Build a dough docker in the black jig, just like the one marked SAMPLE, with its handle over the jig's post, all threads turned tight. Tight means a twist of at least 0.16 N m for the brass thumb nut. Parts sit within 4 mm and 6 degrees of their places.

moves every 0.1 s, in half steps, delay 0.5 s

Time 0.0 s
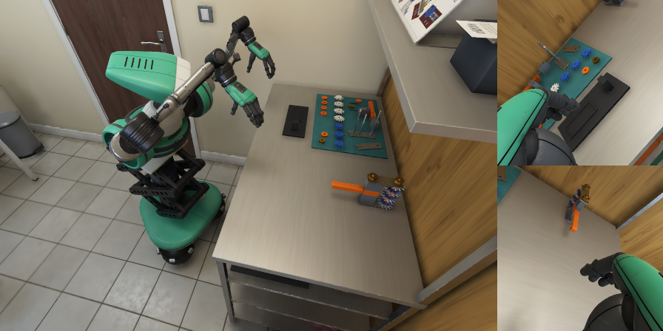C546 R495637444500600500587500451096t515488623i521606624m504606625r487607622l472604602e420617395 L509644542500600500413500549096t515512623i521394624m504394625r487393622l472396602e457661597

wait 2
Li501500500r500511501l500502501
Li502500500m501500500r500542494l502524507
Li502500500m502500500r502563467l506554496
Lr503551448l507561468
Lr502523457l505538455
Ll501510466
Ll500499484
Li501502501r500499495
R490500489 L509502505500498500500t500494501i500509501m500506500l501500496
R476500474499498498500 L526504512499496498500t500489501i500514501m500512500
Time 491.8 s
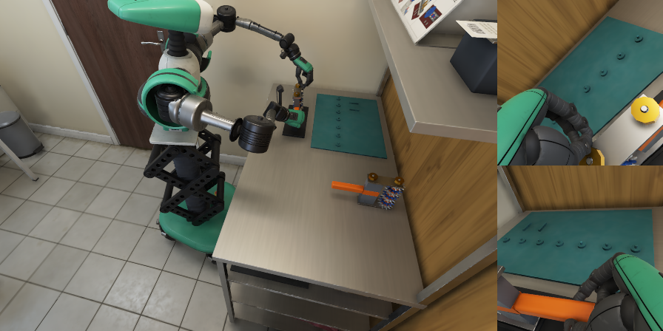C546 R554683506515569571598500479010t515528625i516562625m507545563r490543556l478542551e502622400 L563664552501600500408501539000t521452620i524443625m506444622r490457556l478458551e468601601

Lt498498499i499506498m500504498
Lt498492498i498509497m500506498r500500499l500499500
Lt498493498r500499498l500499498
Lt498498499i499506498m500501500r500499497
Lt497506502i499503499m500497502l500499498
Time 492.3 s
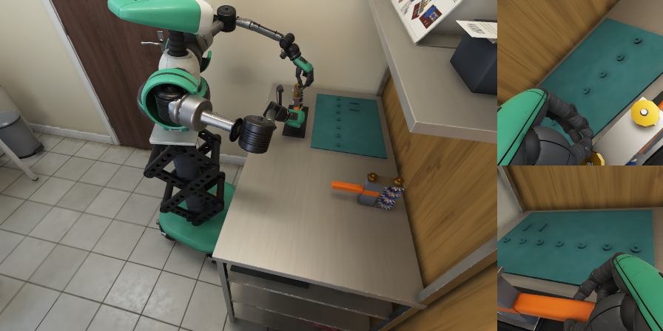C546 R554683506515569571598499480010t515528625i516562625m507545563r490543556l478542551e502622400 L563664552501600500408501540000t519455621i524444626m506439625r490458559l478460553e468601601

Lt497507503i500505500m500500502r500502508l501502507
L504500505t497507503m500501502
L509498505t497506503m500503501
Rt507519494i501487496 L511496504t497504502m500505500l500500502
L509494505t498502501m500505500
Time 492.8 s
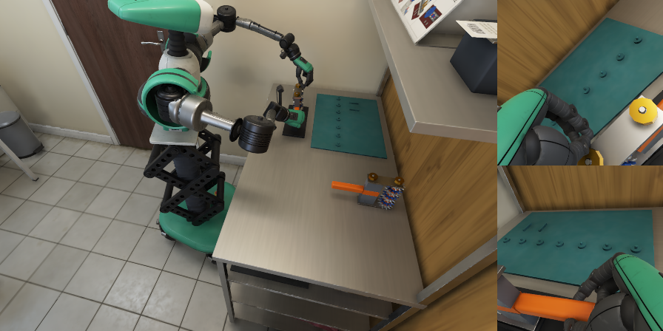C546 R554683506515569571598499480010t515529625i516562625m507545563r490543556l478542551e502622400 L563664552501600500408501540000t518452620i524444626m506444623r490457557l478459552e468601601

L504488505t499500500i499505499m500502499
L500482504t500492497i498508497m499504497r500500498l500500498
L496480502t500490496i497509497m499505497r500500497l501500497
L495482503501500502500t500496499i498505498m500502499r500500498l501500498
L496488502t500503500i500498500m501496501
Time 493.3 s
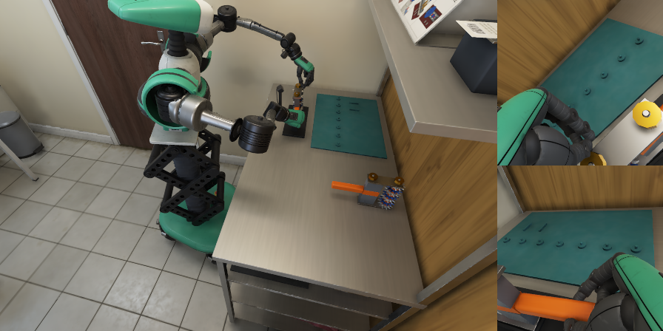C546 R554683506515569571598499480009t515529625i516562625m507545563r490543556l478542551e502622400 L565663552501600500408501540000t516457623i525447626m506447625r490459566l479461559e469600600

Rt502517495i502485495 Lt500516501i501486501m501485501r500500502l500500501
Lt500525501i502478501m500478501l500500502
Lt500522501i500481500m500480500r500500502
Li499487499l500500502
Lr500500501l500500501
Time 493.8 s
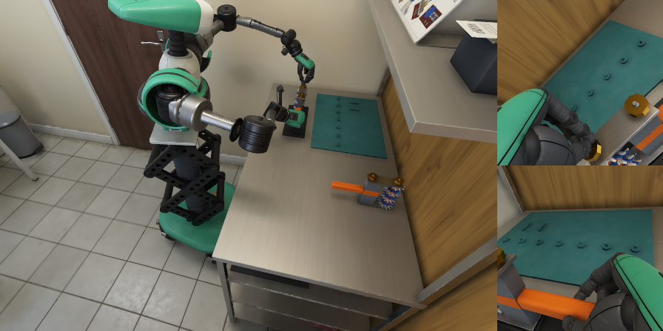C546 R554683506515569571598499480009t517530624i515563626m507545563r490543556l478542551e502622400 L564659552500600500408500539000t515457623i524449626m506449624r490459563l479461557e469600600

hold
hold
hold
hold
hold
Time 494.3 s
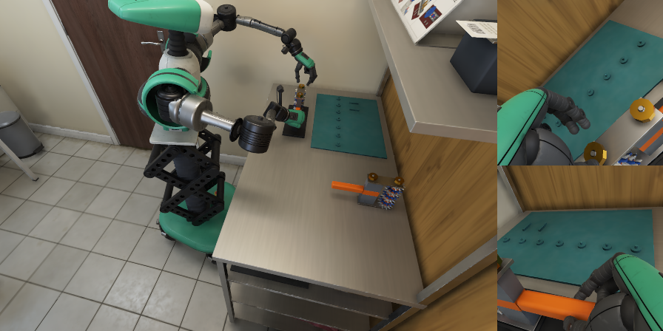C546 R554683506515569571598499480009t516530624i515564626m507545563r490543556l478542551e502622400 L564659552500600501408500539041t515481624i524426626m507424625r490459565l479461559e469600600

L498498501500478500500
L499500503500454500500
L498500501500430500500
L498500501501416502500
L500500500501404502500
L500502500500396500500e550472451
L500502500500392500500
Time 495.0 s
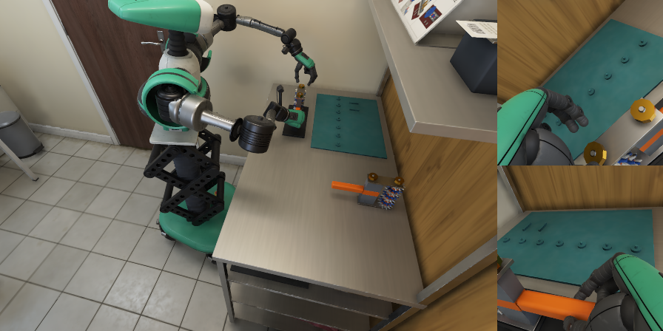C546 R554683506515569571598499479009t516530624i515564626m507545563r490543556l478542551e502622400 L564659552500600500405500530043t515482624i524424626m507424625r490459566l479461560e468598600

L498500501503390501500
L498500501501390502500e566490421
L499502498501392502500
Rt502517495 L499502498502392504500
L497502499502392504500e554524418
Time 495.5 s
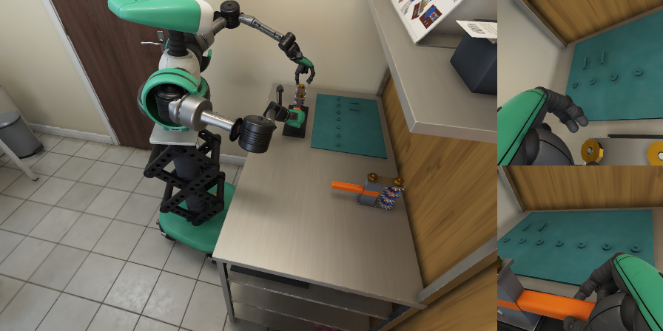C546 R554683506515569571598499479009t516530624i515564626m507545563r490543556l478542551e502622400 L564659553500600499413500451043t515482624i524424626m507424625r490459566l479461560e478593591

L497502499501408502500
L497502499501430502500
L498500501498458501500
L498498501498482501500
L498500501
